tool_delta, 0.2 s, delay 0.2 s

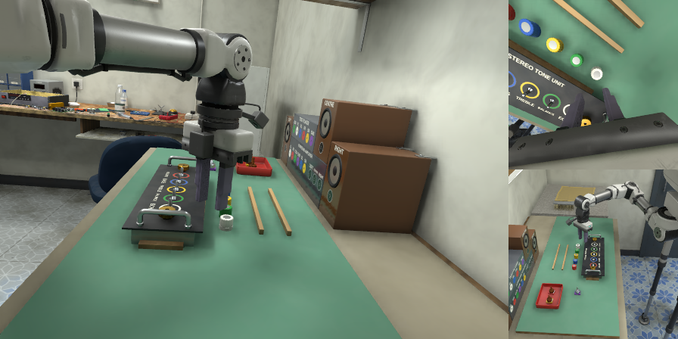R -49 196 486, -1 100 0, 80 0 -59, 34. Base. Camera 272, 3 27 96, 99 -12 0

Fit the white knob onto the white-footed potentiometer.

R528514514500500486500 B500500500
